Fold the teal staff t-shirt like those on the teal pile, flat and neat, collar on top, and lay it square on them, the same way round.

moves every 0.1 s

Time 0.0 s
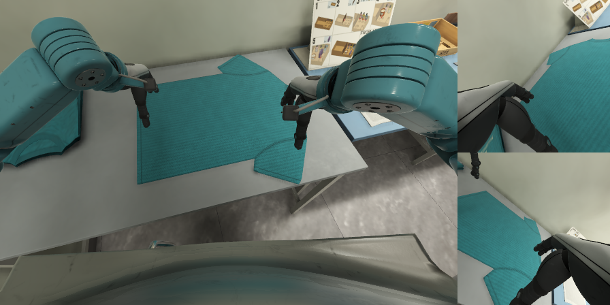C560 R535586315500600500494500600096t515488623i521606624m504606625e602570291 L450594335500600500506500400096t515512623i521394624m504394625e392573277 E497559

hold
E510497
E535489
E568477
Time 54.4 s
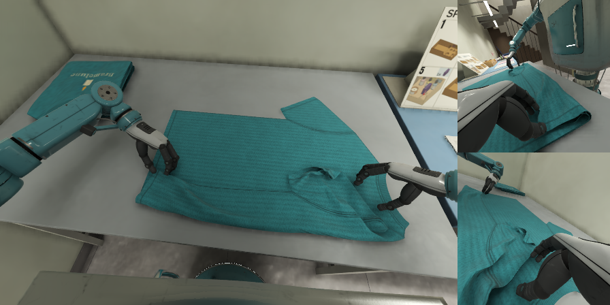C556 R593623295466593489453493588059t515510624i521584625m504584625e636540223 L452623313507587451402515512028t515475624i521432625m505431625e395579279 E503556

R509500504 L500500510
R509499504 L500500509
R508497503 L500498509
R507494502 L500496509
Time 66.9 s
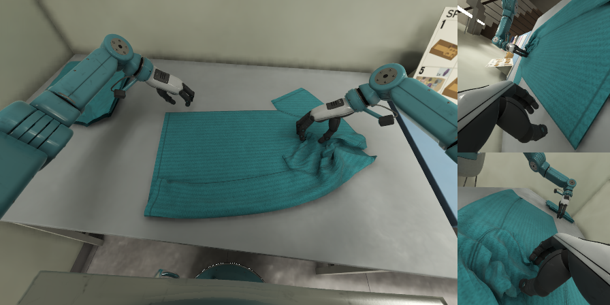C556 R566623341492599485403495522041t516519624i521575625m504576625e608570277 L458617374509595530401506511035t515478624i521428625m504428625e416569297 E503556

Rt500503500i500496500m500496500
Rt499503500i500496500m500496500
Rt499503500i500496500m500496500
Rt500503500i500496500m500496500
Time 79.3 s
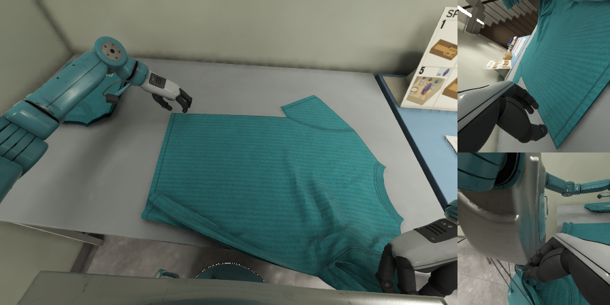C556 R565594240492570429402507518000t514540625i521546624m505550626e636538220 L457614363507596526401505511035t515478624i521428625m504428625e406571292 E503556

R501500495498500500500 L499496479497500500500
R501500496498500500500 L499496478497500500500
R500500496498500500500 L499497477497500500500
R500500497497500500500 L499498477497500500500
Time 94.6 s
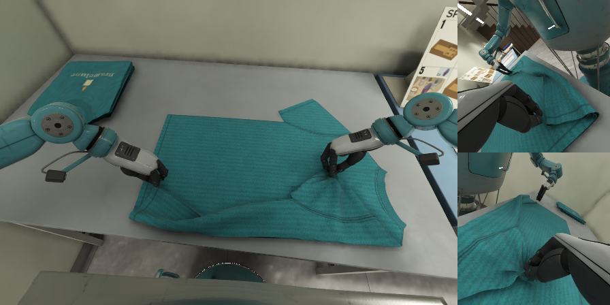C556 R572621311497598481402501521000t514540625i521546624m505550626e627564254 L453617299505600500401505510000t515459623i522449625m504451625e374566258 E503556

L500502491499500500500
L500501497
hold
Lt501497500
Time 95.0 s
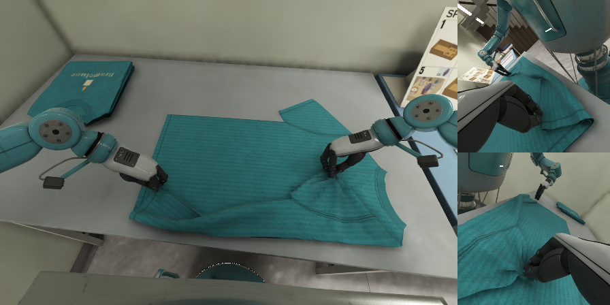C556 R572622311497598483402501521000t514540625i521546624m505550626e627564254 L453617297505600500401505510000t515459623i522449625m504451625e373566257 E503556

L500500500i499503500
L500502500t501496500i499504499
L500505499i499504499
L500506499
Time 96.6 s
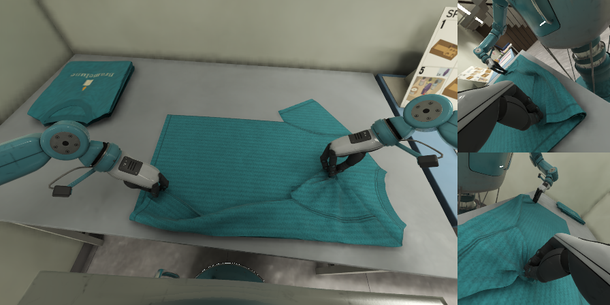C556 R572621311497598483402501521000t514540625i521546624m505550626e627564254 L452624296505600500401505510000t513454622i521454624m503452624e373567256 E503556

L495500502t507470484i496522488m502511494
L495500502
L495500502
L495500502t507470483
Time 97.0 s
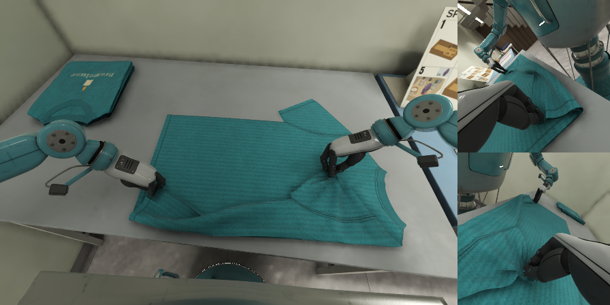C556 R572621311497598483402501521000t514540625i521546624m505550626e627564254 L450624297505600500401505510000t512453623i521455624m502453624e373566255 E503556

L494500502
L494500502m503511494
L495500502
L495500502
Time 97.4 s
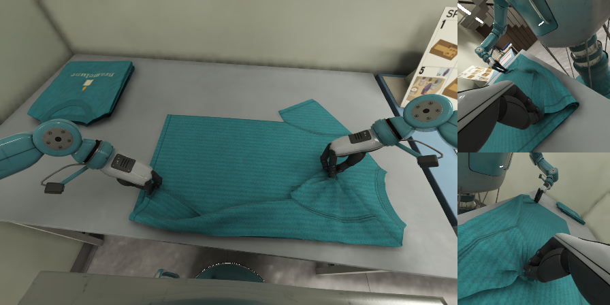C556 R572621311497598483402501521000t514540625i521546624m505550626e627564254 L448624298505600500401505510000t512453622i521455624m503452625e372565254 E503556

L495500502
L495500502
L495500502
L495500501
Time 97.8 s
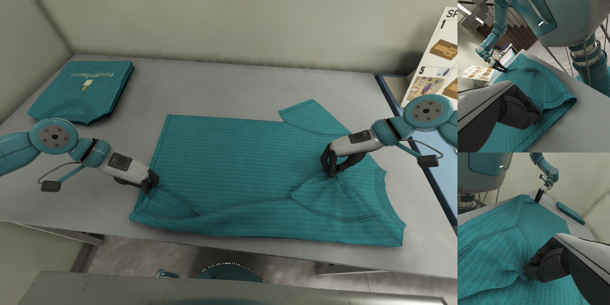C556 R572621311497598483402501521000t514540625i521546624m505550626e627564254 L446624298505600500401505510000t512453622i521455624m503452625e372565254 E503556

L496500501
L497500501
L497500501t503505502i500494502m501497501
hold
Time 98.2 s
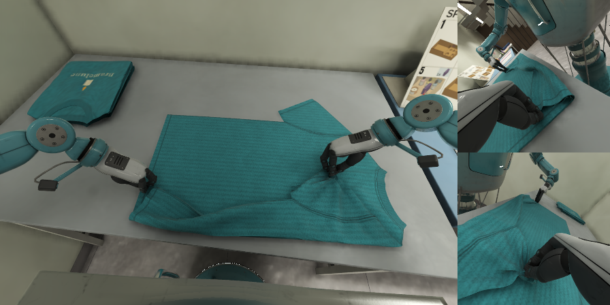C556 R572621311497598483402501521000t514540625i521546624m505550626e627564254 L444624299505600500401505510000t513454623i522453625m503452625e372564253 E503556

Lm501498500
Lt503489496i498509496m501504497
hold
Lt502493497i500506497m500502498
Lt502500499i501502499m499500500
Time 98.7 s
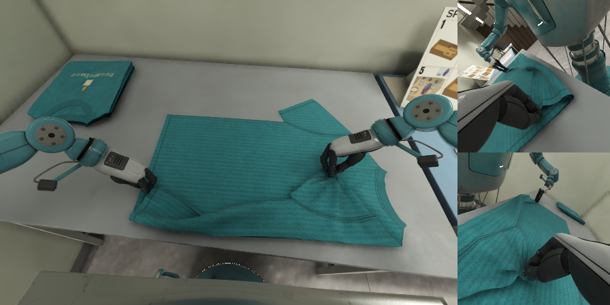C556 R572621311497598483402501521000t514540625i521546624m505550626e627564254 L444624299505600500401505510000t513454623i521450625m504450625e372564253 E503556

Li501501499
Lt501501500i500501500
L500499500t501503500i500499500m500498500
L501497500501501499500t501512501i501490501m500490501
L501494499502501499500t500521501i500481501m499485501
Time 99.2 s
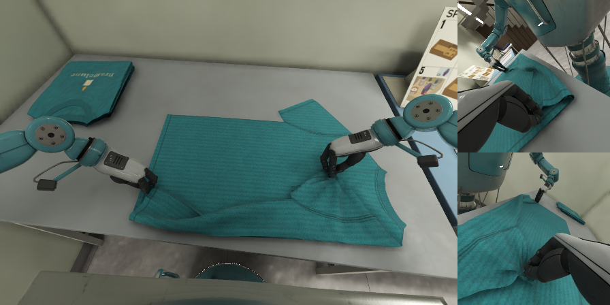C556 R572621311497598483402501521000t514540625i521546624m505550626e627564254 L444624299505600500401505511000t514459623i523447626m503446625e371564253 E503556

L501493499503500499500t500521501i500480501m501486500
L501493499503500499500t500513501i499487500m501487500
L501494498503500499500i499495499
L501495498502500499500t501501500
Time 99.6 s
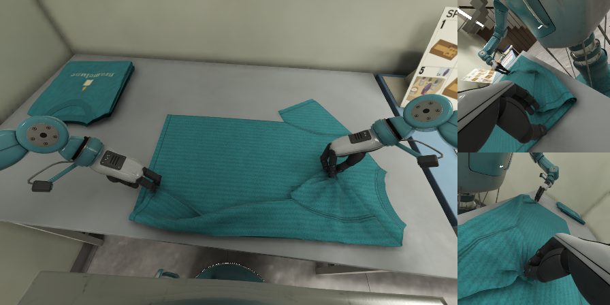C556 R572621311497598483402501521000t514541625i521546624m505550626e627564254 L445621298507600504401506511035t514479624i522428626m504429626e370561252 E503556

L502497498502500499500
L503499498
L504500498i499501500m500501499
L505501497t501500500
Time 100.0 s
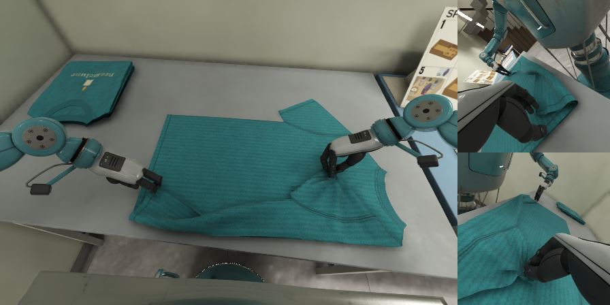C556 R572621311497598483402501521000t514541625i521546624m505550626e627564254 L446620298508600506401507512035t515478624i522428625m504428626e370561251 E503556

L505501497
L505501497
L504500498
L503501498
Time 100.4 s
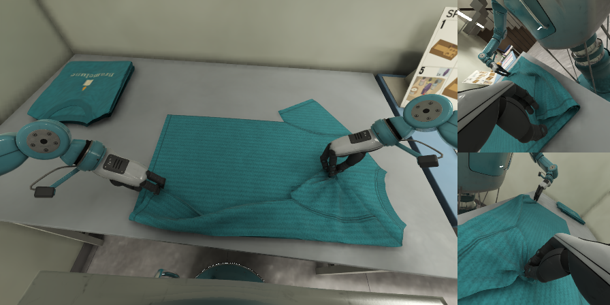C556 R572621311497598483402501521000t514541625i521546624m505550626e627564254 L448620296508600506401507512034t515478624i521429625m504429625e370562251 E503556

hold
L500502500
L500504500
L500505500
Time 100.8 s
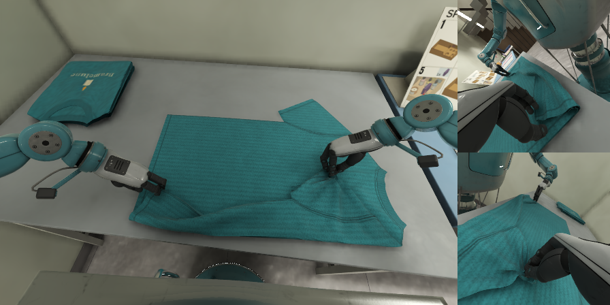C556 R572621311497598483402501521000t514541625i521546624m505550626e627564254 L448621296508600506401507512034t515478624i521429625m504429625e370562251 E503556

L500505500
L500506500
L500506500
L500505500
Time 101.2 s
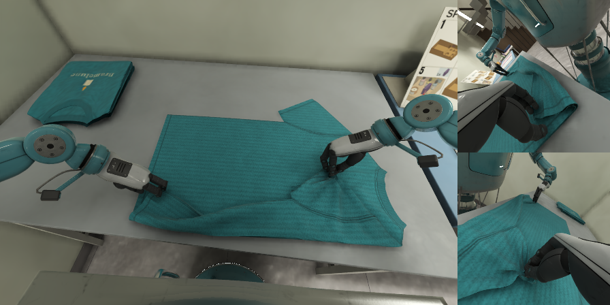C556 R572621311497598483402501521000t514541625i521546624m505550626e627564254 L448623296508600506401507512034t515478624i521429625m504429625e371563251 E503556

L500504500
L500503500
L500502500
hold
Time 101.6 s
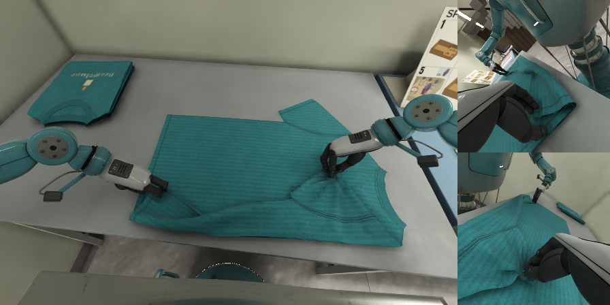C556 R572621311497598483402501521000t514541625i521546624m505550626e627564254 L448625296508600506401507512034t515478624i521429625m504429625e371564251 E503556

hold
Li500501500
L501500500t500496500i500505500m500504500
L502500500
L503500499i500506500m500504501
L503500499t500497501i500506500m500504501
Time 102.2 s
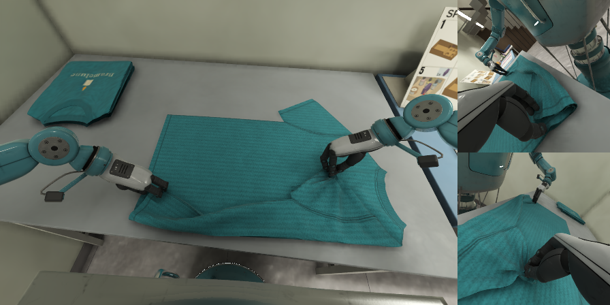C556 R572621311497598483402501521000t514541625i521546624m505550626e627564254 L449625296508600506401507512027t515475624i521433626m504433625e371564252 E503556

L503500500t500497500i500506500m500505500
L502500500t500496500i500506500m500506500
L502501500t500495500i500506500m500506500
L503501499i500507500m500505500
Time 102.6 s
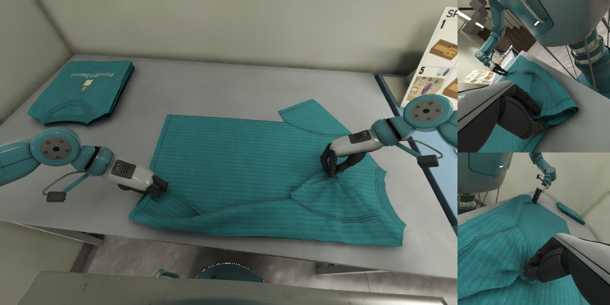C556 R572621311497598483402501521000t514541625i521546624m505550626e627564254 L450625296508600506401507512016t515471624i521440626m504440626e371565252 E503556

L503500500t500495500i500507500m500506500
L502500500t500495500i500508499m500506500
L502501500t500495500i500508499m500506500
L502501499t500494499i500507498m500506499
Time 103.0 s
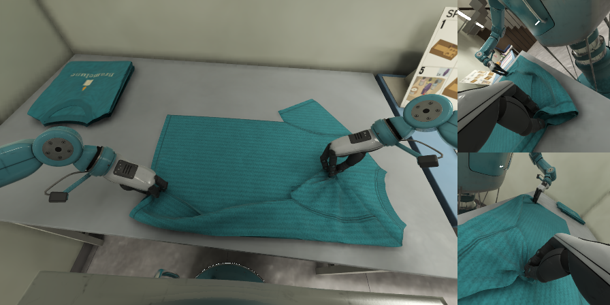C556 R572621311497598483402501521000t514541625i521546624m505550626e627564254 L451625296508600506401507512006t515467625i521447626m504445626e372565253 E503556

L502501500t500493499m500507499
L501501500t500491497i499505498m501503498
Lt502478492i498514494m501506496
Lt504465484i497523489m501511493
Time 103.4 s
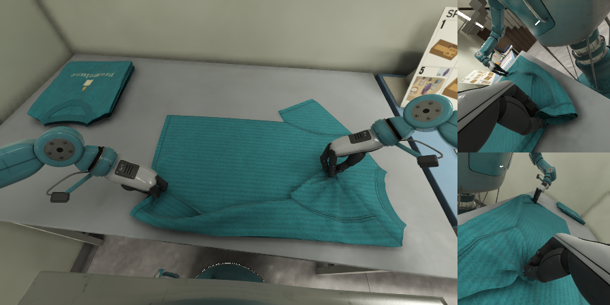C556 R572621311497598483402501521000t514541625i521546624m505550626e627564254 L452625296508600506401507512001t515465625i521449626m504450625e372566253 E503556

Lt505462481i497526486m501512493
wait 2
Lm503510495
hold
L499499500t504462481i496526486
L499497500m503510494
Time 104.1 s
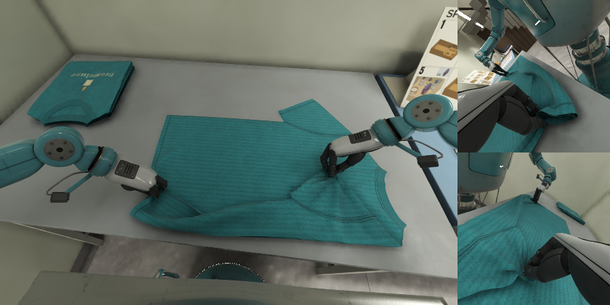C556 R572621311497598483402501521000t514541625i521546624m505550626e627564254 L451625296508600506401507512000t515465625i522449626m502452624e372566253 E503556

L498495501
L498494501t504461481
L498494502
L497495502
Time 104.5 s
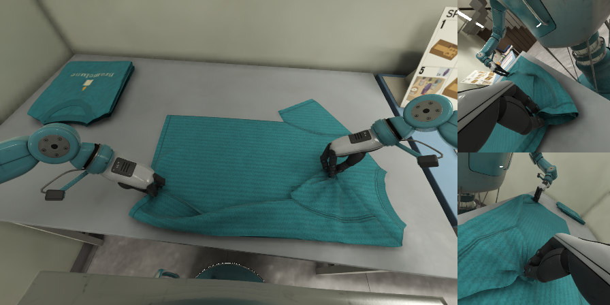C556 R572621311497598483402501521000t514541625i521546624m505550626e627564254 L451622296508600506401507512000t515465625i522449626m502452624e371564253 E503556

L497496502i496527486m503511494
L496497502
L496499502
L495500502
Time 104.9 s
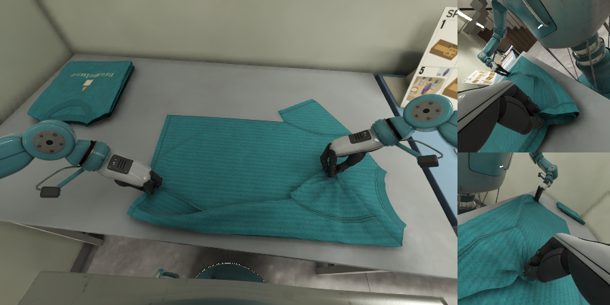C556 R572621311497598483402501521000t514541625i521546624m505550626e627564254 L449621297508600506401507512000t516465625i522449626m504452625e371563252 E503556

L495500502
L495500503
L495500503
L494500502
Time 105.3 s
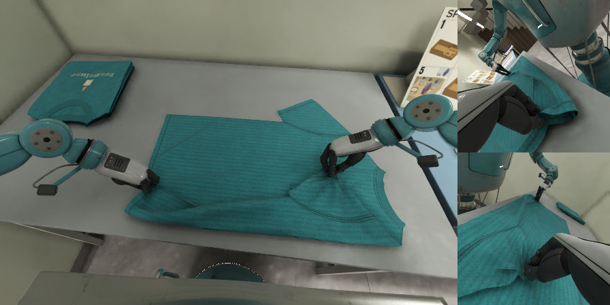C556 R572621311497598483402501521000t514541625i521546624m505550626e627564254 L447621298508600506401507512000t516465625i522449626m504452625e371563252 E503556

L494500502
L495501502
L495500502
L496500501
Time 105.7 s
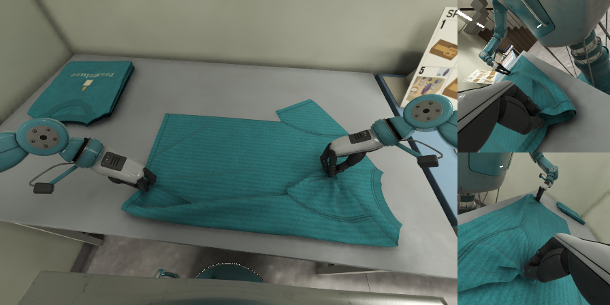C556 R571621311497598483402501521000t514541625i521546624m505551626e627564254 L445621299508600506401507512000t516465625i522449626m504452625e370562251 E503556

hold
hold
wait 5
L499501500
L499503500
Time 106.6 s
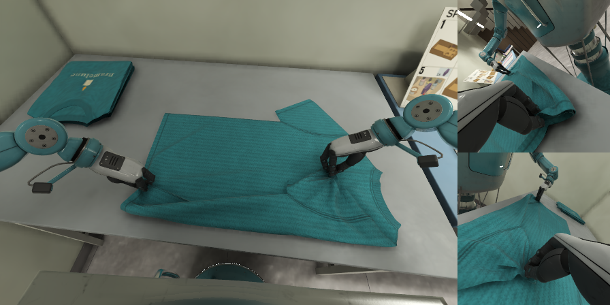C556 R571621311497598483402501521000t514541625i521546624m505551626e627564254 L444621299508600506401507512000t516465625i522449626m504452625e370562251 E503556

L500505499
L500505499
L500505499
L500505499
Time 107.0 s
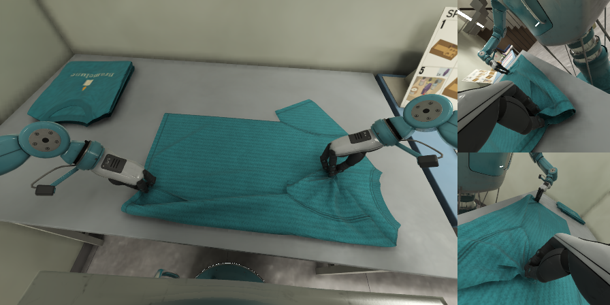C556 R571621311497598483402501521000t514541625i521546624m505551626e627564254 L444623299508600506401507512000t516465625i522449626m504452625e370562251 E503556

L500505499
L500504499
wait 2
L499503499
L498503498t503472488i498516492m501504496
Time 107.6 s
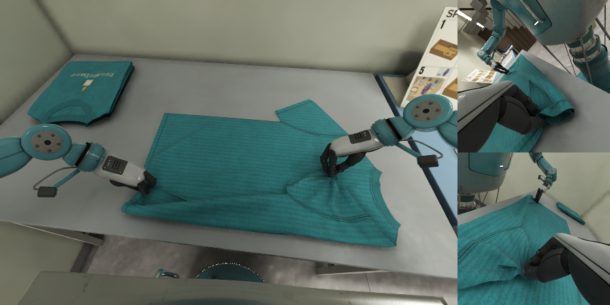C556 R571622311497598483402501521000t514541625i521546624m505551626e627564254 L444625298508599506401507512000t516465625i522449626m504452625e370563251 E503556

L497503498t500493496i499498498m500490499
L496503499t500508499i500485500m500485500
L496502500t500511500i501481501m500484501
L497501500t500514501i501483500m500485502
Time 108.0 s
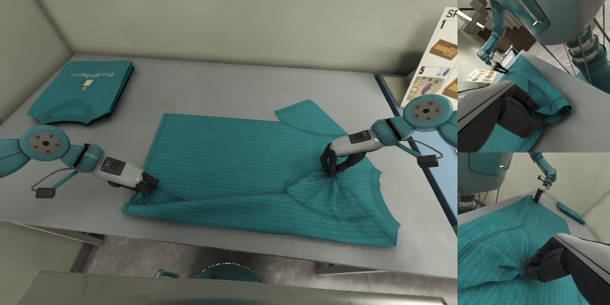C556 R572622311497598483402501521000t514541625i521546624m505551626e627564254 L443625298508600506401507512016t515469624i521438625m504438624e370562250 E503556

L497501500t500507501i501488499m500493501
Lt500504500i500493498
L497501500i500496499
L497501500t500499500i500495500
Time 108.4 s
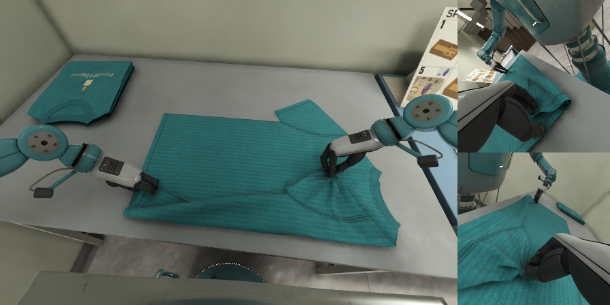C556 R571621311497598483402501521000t514541625i521546624m505551626e627564254 L442625298508600506401507512031t515475624i521426624m504431625e370561250 E503556

Lt501491499i500504500m500502499
Lt502480495i499512499m500506498
Lt503471489i499520496m500510496
Lt502477491i499516496m500508497
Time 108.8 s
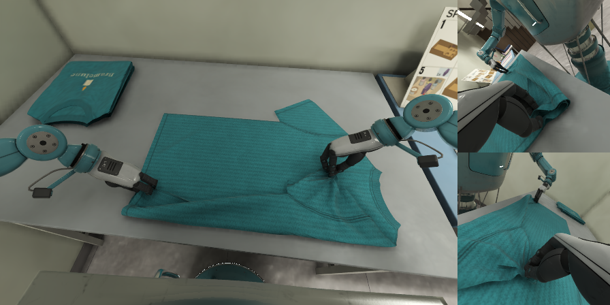C556 R572621311497598483402501521000t514541625i521546624m505551626e627564254 L442625298508600506401507512012t516461621i521433624m504435624e370561249 E503556

Lt500493498i500506499m500504500
Lt500501502i500502501m500501501
Lt499504503i500500501m500501501
Lt499505503
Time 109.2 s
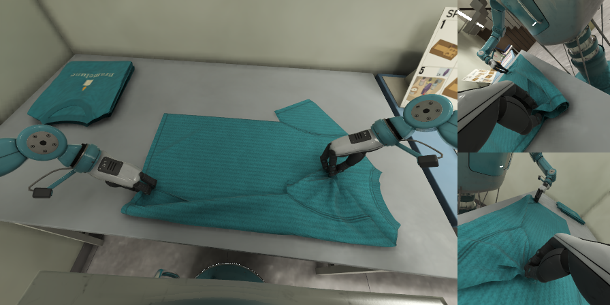C556 R572621311497598483402501521000t514541625i521546624m505551626e627564254 L442625298508600506401507512004t516457621i521438624m504439624e370561250 E503556

Lt499505502i500499501
Li500498501m500501501
Lt500504501
Li501498500
hold
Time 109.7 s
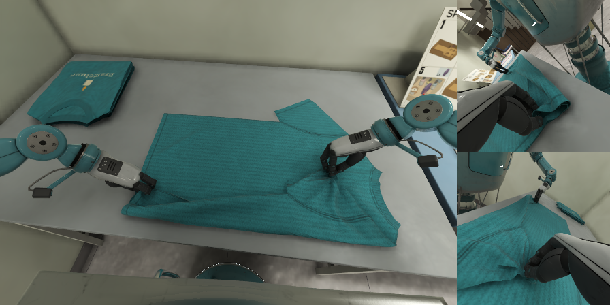C556 R572621311497598483402501521000t514541625i521546624m505551626e627564254 L442625298508600506401507512009t516462623i520437625m504439625e370561250 E503556

Lt500502501i500498501
Li500498501
Lt500502501
Lt500501500
L501499500t501491497i500505499m500503499
L502497500t502479492i499513496m500507497
L503495500t504470485i499520492m500511495
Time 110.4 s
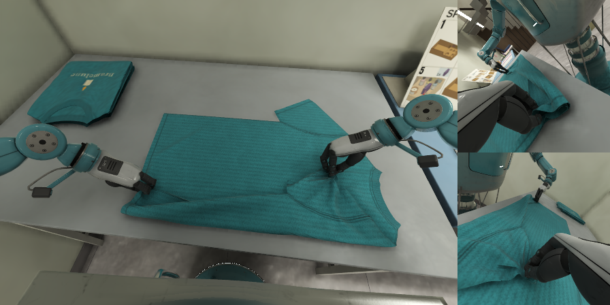C556 R571621311497598483402501521000t514541625i521546624m505551626e627564254 L442624298508600506401507512000t516456621i521440624m504441624e370561250 E503556

L504495500t503475487m500510496
L503496500t504475487i500517493m501510496
L502497500i500518493
Lt503474486m501510495
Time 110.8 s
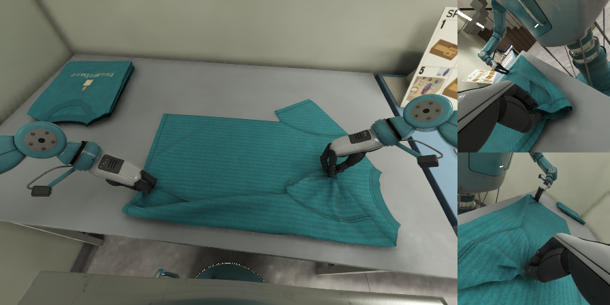C556 R572621311497598483402501521000t514541625i521546624m505551626e627564254 L443623298508600506401507512000t517455622i522440624m505443624e370561250 E503556

Li498519492
Lm500510496
hold
Lt503473486
Lt503473485m500510495
Li499520491
Lt503473485
Lm501510495
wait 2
L500499501
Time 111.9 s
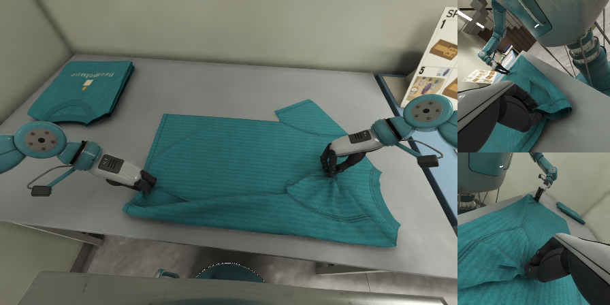C556 R572621311497598483402501521000t514541625i521546624m505551626e627564254 L443623298508600506401507512000t517455622i521440624m504445624e370561250 E503556

L500497501
L499495501
L499494501
L499494501
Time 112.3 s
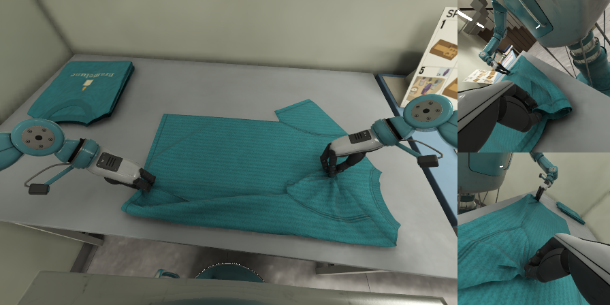C556 R572621311497598483402501521000t514541625i521546624m505551626e627564254 L443621299508600506401507512000t517455622i521440624m504445624e370561250 E503556

L499494501
L499494501
L499494501
L499495501
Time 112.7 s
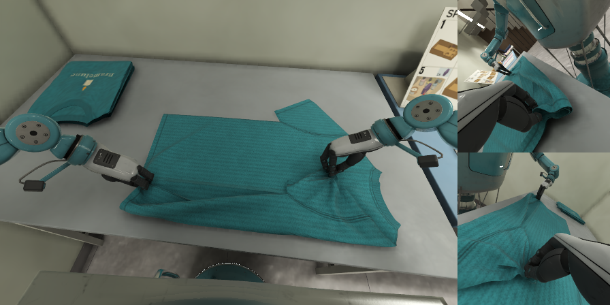C556 R572621311497598483402501521000t514541625i521546624m505551626e627564254 L443619299508600506401507512000t517455622i521440624m504445624e369560250 E503556

L499496501
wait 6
Lt503474486i499520492m501509496
Lt501488494i499511496m500501498
Lt499510501i499497500m500490501
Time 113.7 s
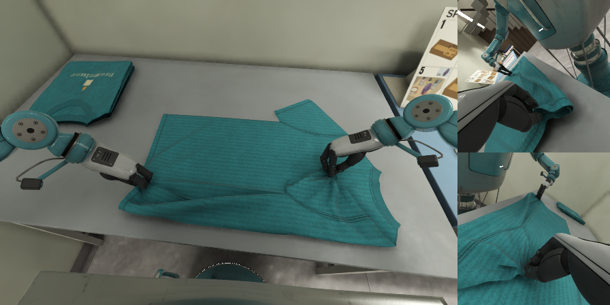C556 R572621311497598483402501521000t514541625i521547624m505551626e627564254 L443618299508600506401507512000t518455622i522440625m504445624e369559250 E503556

Lt498522502i499489501m500484501
L500499500t498524502i500488501m500485501
Lt499516502m500492501
Lt499506500i500497500
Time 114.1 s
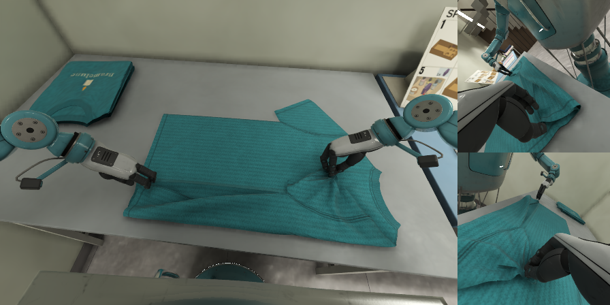C556 R572621311497598483402501521000t514541625i521546624m505551626e627564254 L443617299508600506401507512031t515476624i521430625m504429625e369559250 E503556

hold
Lt500499500
Li500501500
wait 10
L501502500
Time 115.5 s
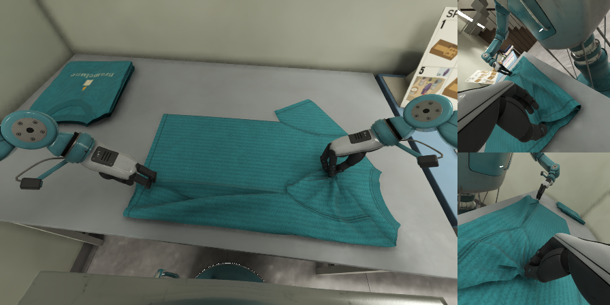C556 R572621311497598483402501521000t514541625i521546624m505551626e627564254 L443617299508600506401507512034t515478624i521429625m504428626e369559250 E503556

L502505501
L503507501
L504508502
L505508502
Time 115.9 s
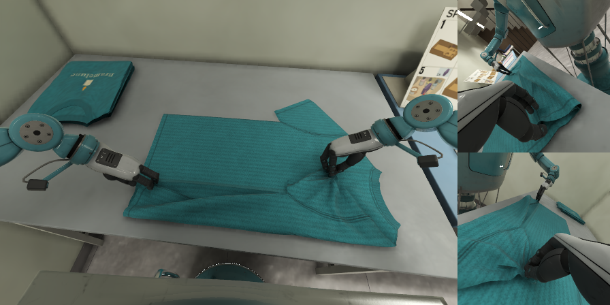C556 R572621311497598483402501521000t514541625i521546624m505551626e627564254 L443619300508600506401507512034t515478624i521429625m504428626e370561251 E503556

L504508502
L503507501
L503505501
hold
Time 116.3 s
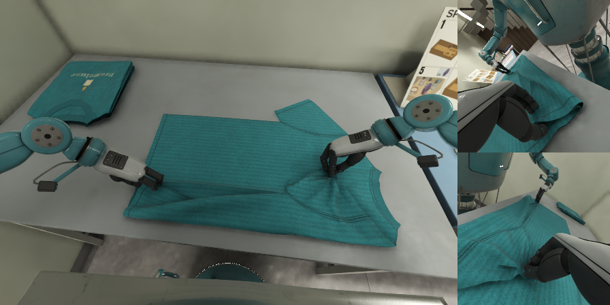C556 R572621311497598483402501521000t514541625i521546624m505551626e627564254 L445623300508600506401507512034t515478624i521429625m504428626e371564252 E503556

hold
L500500500
hold
Lt500498500i500502500m500504500
Lt500495500i500505500m500506500
Lm500506500
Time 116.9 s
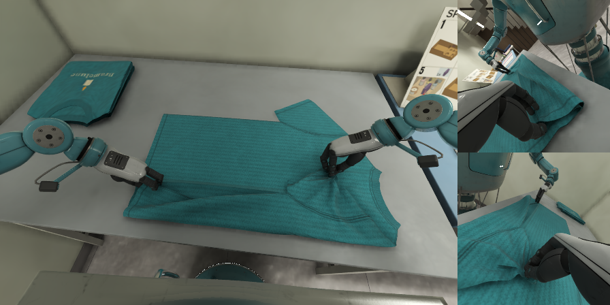C556 R572621311497598483402501521000t514541625i521546624m505551626e627564254 L445623300508600506401507512027t515475624i521432625m504433626e371564252 E503556

Lt500496500i500505500m500506500
Lt500496500i500505500m500506500
Lt500496500i500505500m500506500
Lt500496500i500505500m500506499
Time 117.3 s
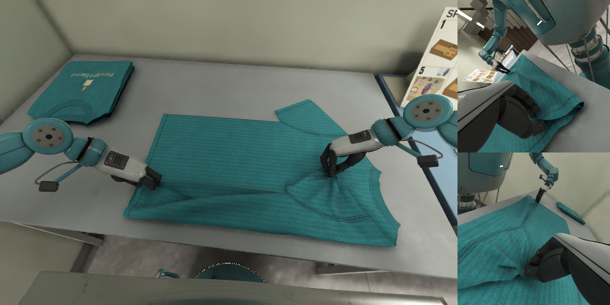C556 R572621311497598483402501521000t514541625i521546624m505551626e627564254 L445623300508600506401507512016t515470624i521438625m504440626e371564252 E503556

Lt500496500i500505500m500506499
Lt500496500i500505500m500506500
Lt500496500i500505500
Lt500495500i500506500m500505500
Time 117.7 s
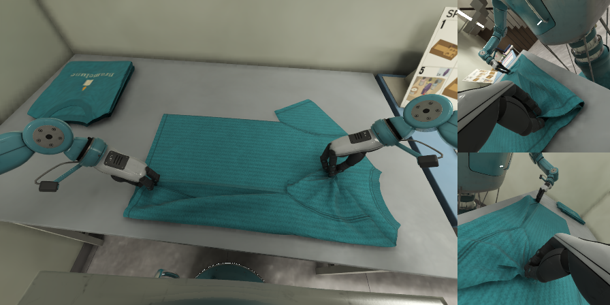C556 R572621311497598483402501521000t514541625i521546624m505551626e627564254 L445623300508600506401507512006t515466624i521443626m504446626e371564252 E503556

Lt500495500i500506500m500505500
Lt500495500i500507499m500505500
Lt500495500i500507499m500505500
Lt500494500
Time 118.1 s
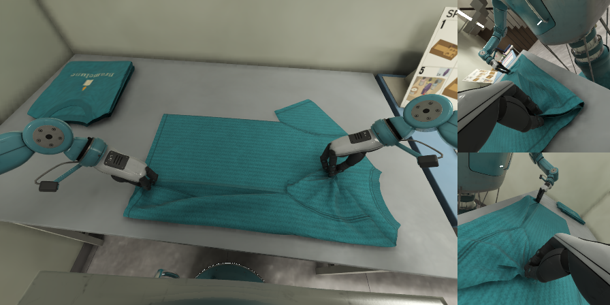C556 R572621311497598483402501521000t514541625i521546624m505551626e627564254 L445623300508600506401507512000t515462625i522449626m504451626e371564252 E503556

Lt500492499
Lt501489497i499506498m500504498
Lt502475490i498515494m501509495
Lt504464481i497523488m501513492
